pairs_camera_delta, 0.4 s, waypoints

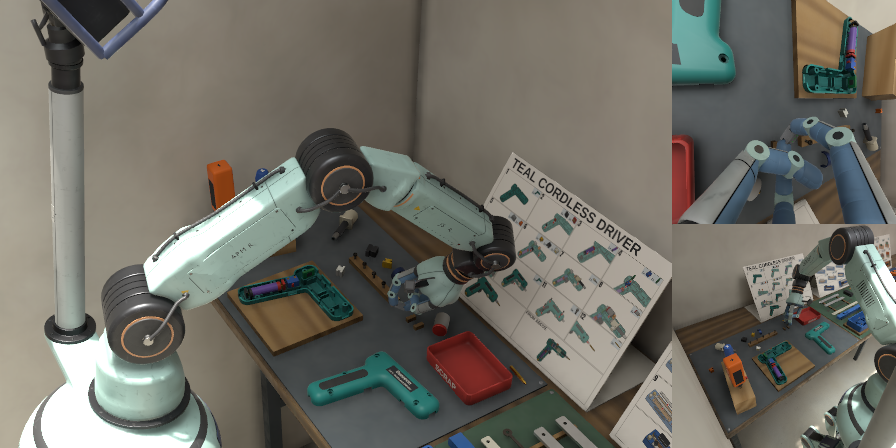R 127 156 1810, -57 49 66, 1 -80 59, 26, tips 0 29 103, 16 8 147, -15 8 147. Base. Camera 1263, 0 -80 -59

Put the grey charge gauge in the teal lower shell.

position x=+1 y=-2 z=+4 rotation rx=-30.6 ry=+12.4 rz=+21.5 grip=-15 thumb thumb_x=+0 thumb_y=+0 thumb_z=+0 index index_x=-12 index_y=-1 index_z=-4 middle middle_x=+12 middle_y=-1 middle_z=-5 | base forward=+0 left=+0 turn_left=+0.0
